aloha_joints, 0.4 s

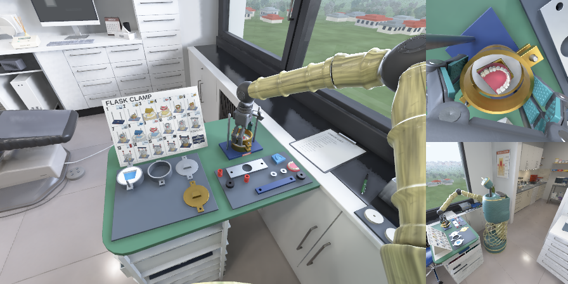R joints 116 30 44 86 -63 -61 -14, 849 -213 74, 0 0 -100, -81 59 0, 98. Torso joints 543. Base. Head -5 40. Camera 135 -9 656, 76 -7 -64, -9 -100 0
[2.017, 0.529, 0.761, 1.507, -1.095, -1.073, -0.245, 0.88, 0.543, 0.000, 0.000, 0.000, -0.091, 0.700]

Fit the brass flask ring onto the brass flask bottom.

[2.001, 0.535, 0.774, 1.507, -1.114, -1.073, -0.237, 0.79, 0.543, 0.000, 0.000, 0.000, -0.093, 0.700]
